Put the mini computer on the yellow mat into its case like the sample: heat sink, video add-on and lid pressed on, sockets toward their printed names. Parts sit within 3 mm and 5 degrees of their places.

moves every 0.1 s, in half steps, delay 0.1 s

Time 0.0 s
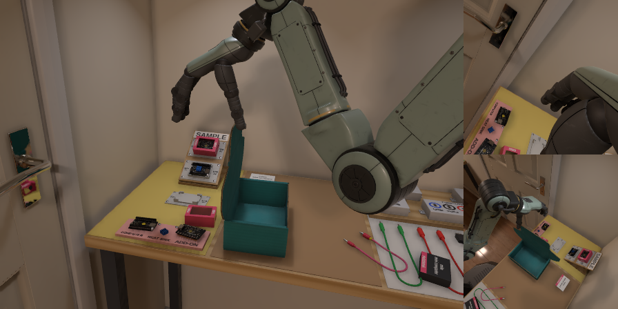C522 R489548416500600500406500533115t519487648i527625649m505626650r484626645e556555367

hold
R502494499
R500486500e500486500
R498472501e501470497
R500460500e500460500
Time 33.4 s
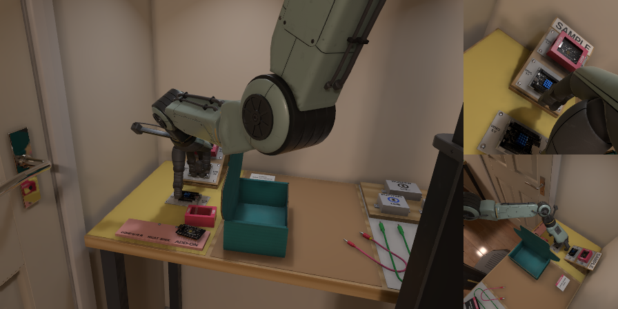C522 R474604456500600500529500596115t519487647i531620651m508625650r486548580e519529357

R504500463500506500500t500511501i500497499m500494499
R509500435500508500500t500513501i500494499m500491500
R513500412500510500500t500512500i500494498m500490500
R516500400500510500500t500511500i500493499m500489501
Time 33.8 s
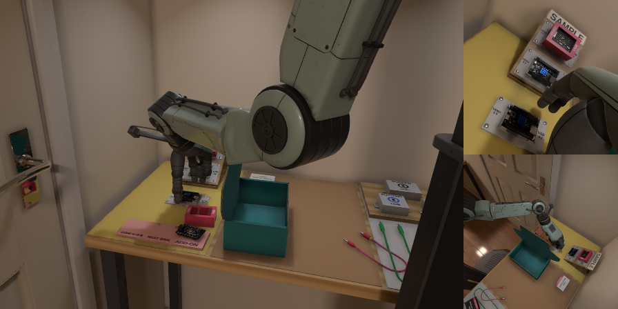C522 R475604448500600500533500595101t519497649i530615651m508620649r486548580e522531351

R516500396500510500500t500511500i500492500m500489500
R516502398498510500500t500506500i500490500m500489500
R515502406498510498500t500505500i500489500m500488500
R511502429498508498500t500503500i500495500m500495500
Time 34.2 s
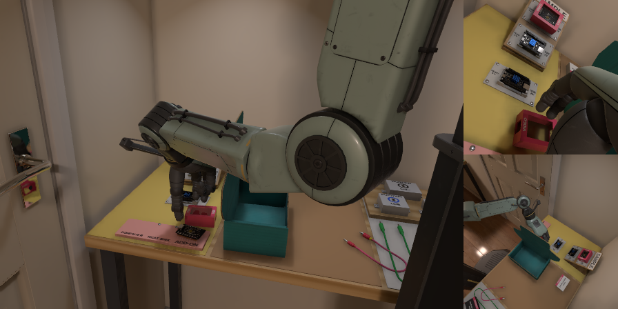C522 R479604423500600501541499591075t519510649i530604650m508604650r486548580e532534336

R507500453498504500500t500503500i500496500m500495500
R504500478498502500500t500499500i500499500m500499500
Rt500503500i500497500m500497500r500500499
R500502500t500501500i500499500m500499500r500500499
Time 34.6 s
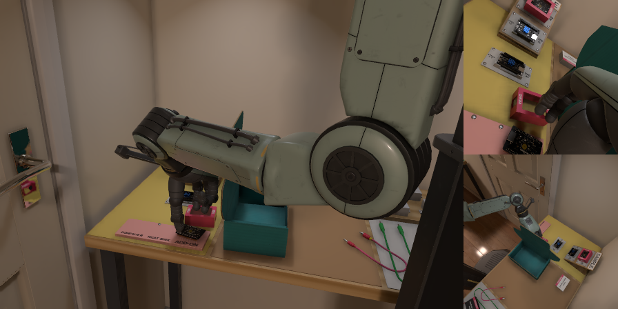C522 R480604414500600501544500590067t519512649i530599650m508599650r486548580e537534331

hold
Rt500501500r500500501
Rr500500501
Rt500503500i500497500m500496500
R500504500t500506500i500493500m500493500
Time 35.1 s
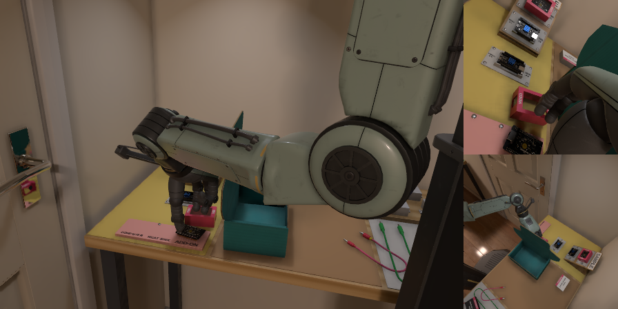C522 R480604414500600500544500590064t519514649i530598650m508598650r486548580e537534331

R500508500t500509500i500490500m500490500
R500512500t500511500i500489500m500489500
R500514500t500511500i500495500m500495500
R500516500t500503500i500495500m500495500
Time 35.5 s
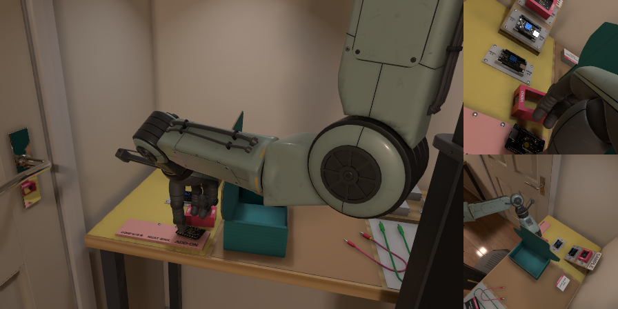C522 R480606414500600500544500590043t519524649i530587650m508586650r486548580e537534331

R500518500t500503500i500496500m500497500
R500516500i500498500m500498500
R500512500t500507499i500497500m500496499r500500498
R500508500t500502500i500499500m500499500r500500499
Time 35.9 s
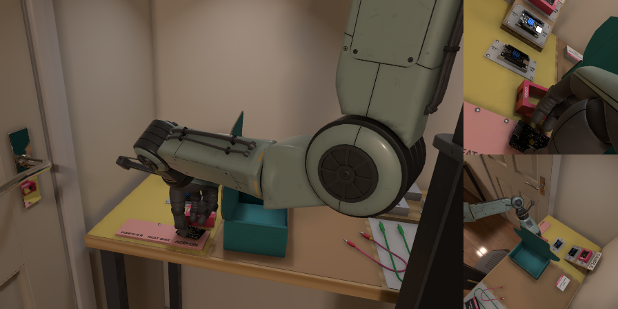C522 R480610414500600500544500590035t519528649i530583650m508583650r486548580e536534332

R500506500t500504499i500497499m500497499
Rt500499500i501500500m500501500r500500501
Rt500499500
hold
Ri500501500
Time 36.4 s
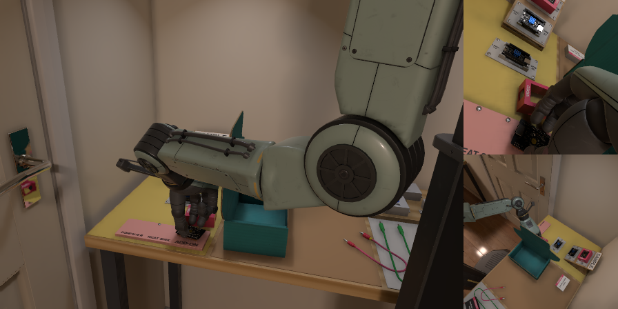C522 R480611414500600500544500590032t519531648i531582650m508582649r486548580e536534332

Rt500503500i500497500m500497500
Rt500504500i500495500m500496500
Rt500504500
Rt500504500i500495500m500496500
Rt500503500i500495500m500496500
Rt500503500i500495500m500496500
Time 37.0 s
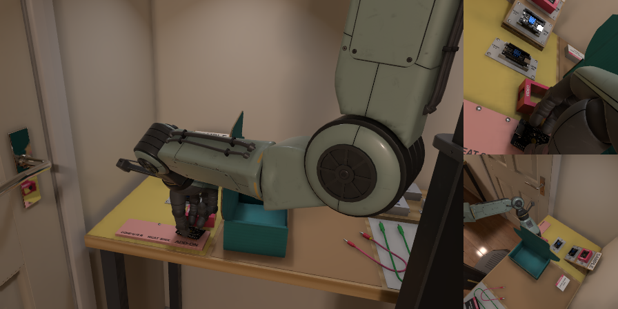C522 R480611414500600500544500590023t520535648i531577650m508578649r486548580e536534332

Rt500499500i500495500m500501500
Ri499494500m500501500
Ri499494500
Ri500494500
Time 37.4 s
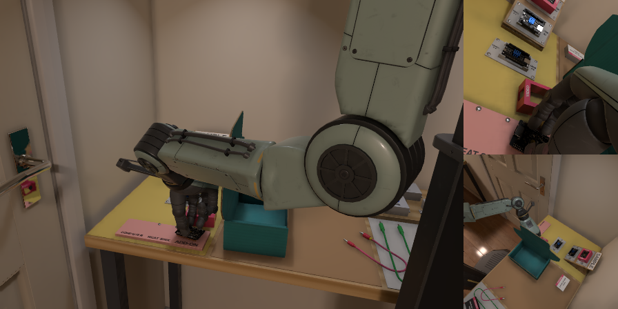C522 R480611414500600500544500590020t520535649i531571650m508577650r486548580e536534332

Rt500505499i500498499m500498499
Rt501511498i499496498m500496499r500500497
Rt502517496i498494497m500493498r500500496
Ri498493497m500494498
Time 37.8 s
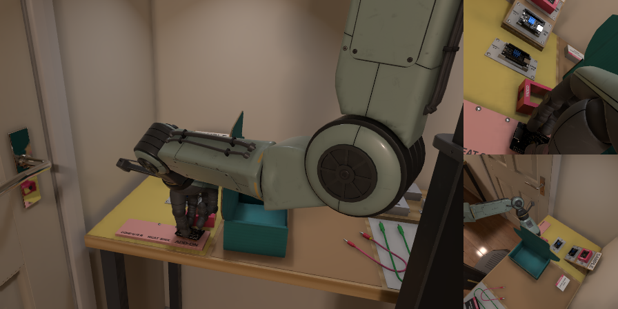C522 R480611414500600500544500590019t518535649i531569650m508576649r486548579e536534332

Rr500500496
hold
Rr500500497
Rr500501497
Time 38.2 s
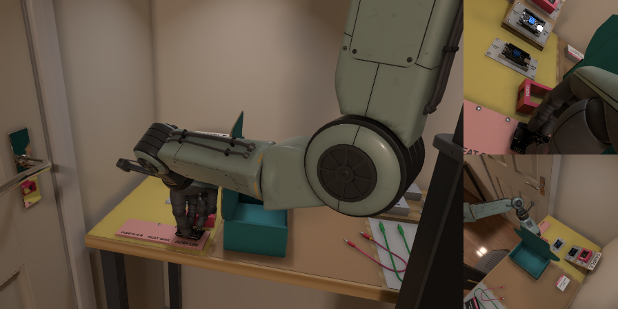C522 R480611414500600500544500590018t518535649i531569650m508576650r487548574e536534332

hold
R500490500r500501497
R500474500
R497464514500498500500r500501497
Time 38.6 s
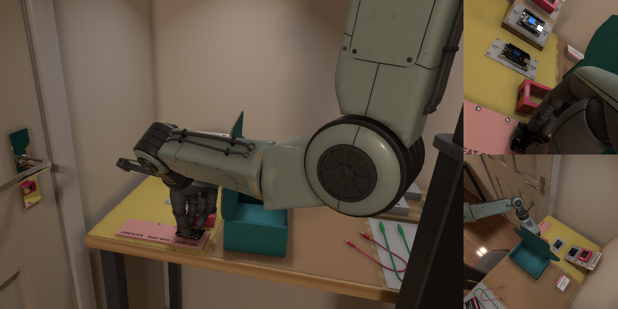C522 R480610414500600500544500590018t518535649i531568650m508576650r486549571e536534332

R494464539500496500500
R487474568500494500500
R483490592500492500500r500501499
R483496606500490500500
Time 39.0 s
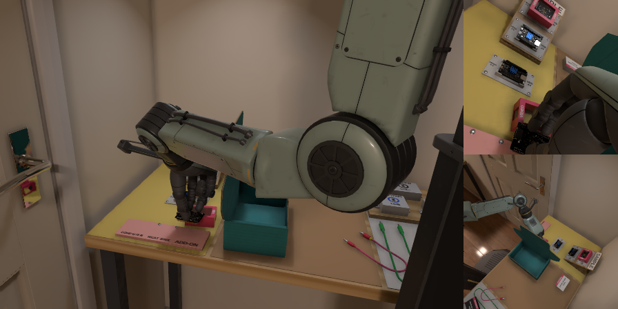C522 R479603422500600500541500591018t518535649i530568650m508576650r486550568e533534335

R483498610500490500500
R483500606502490500500
R484502598502492500500
R488508578502494500500
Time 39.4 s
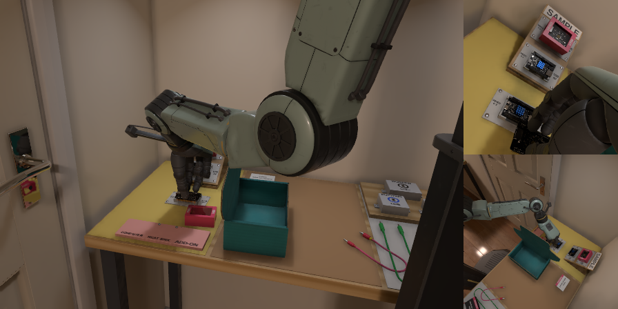C522 R475603446500600499534501594018t518535649i530568650m508576650r486551567e522531350

R491518547
R496520521
R498510504502500502500
hold
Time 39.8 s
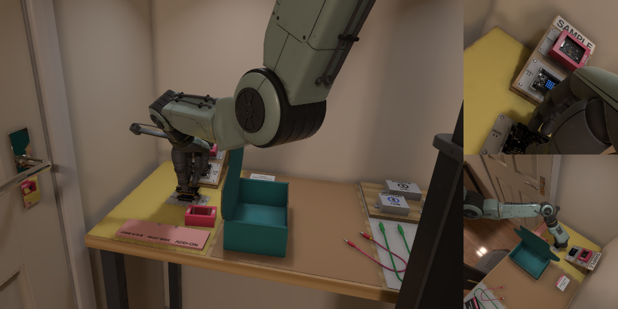C522 R473606458501600499531501595018t518535649i530568650m509576650r486551567e516528360

hold
hold
hold
hold
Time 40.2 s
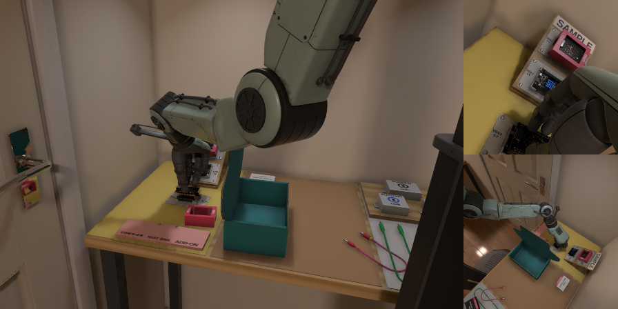C522 R473606458500600500532500595018t518535649i530568650m509576650r486551567e516528360

hold
R498500498t501509497i500496499m499495498
hold
Rt499492503i501503502m500502502r500497512
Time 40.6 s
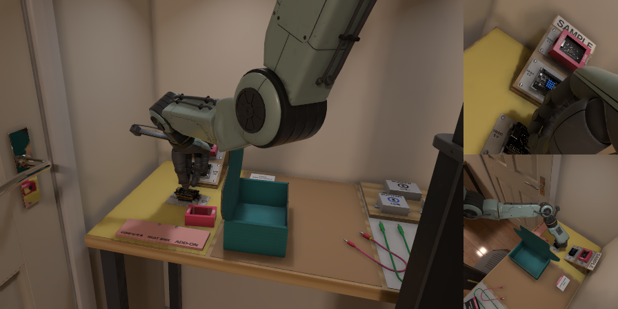C522 R473606458500600500532500595000t521549645i530563648m508570647r486551567e516528360

Rt499494504i501500502m501501503
Rt499496503m501500503
Rt500502501i500497500m500497501
Rt500501500i500502500m500498500
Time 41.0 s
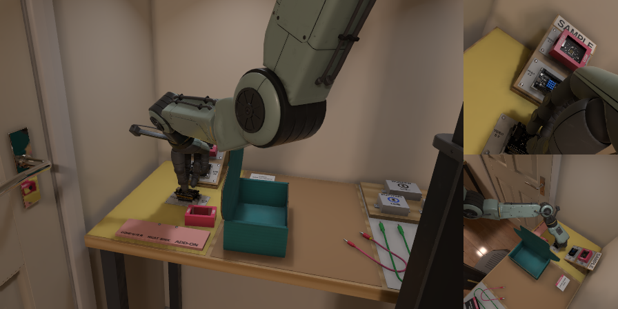C522 R473607458500600500532500595005t520543649i531563650m508570650r486548579e516528360

R500496500t500496500i500510500m500503500
R500494500t500492500i500513500m500507500
R500490500t500489500i500514500m500510500
R500484500t500489500i500512500m500511500
